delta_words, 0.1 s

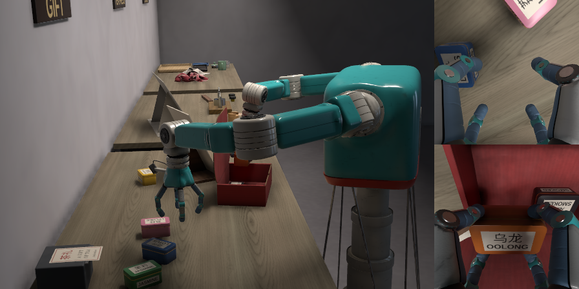R 72 540 1898, -21 98 3, -80 -15 -58, 72, tips 0 -44 123, 43 0 123, 0 41 123, -41 0 123. L -117 564 1438, 0 100 -1, -17 1 99, 81, tips 0 48 123, 47 0 123, 0 -47 123, -47 0 123. Base. Camera 665, -1 26 97, 100 3 0

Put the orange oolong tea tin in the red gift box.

R left 1 down 9 near 1 tipright 1 close 15t501510499i478499495m507482496r513499498 L left 5 near 7 open 11t500506500i507500500m500493500r493500500
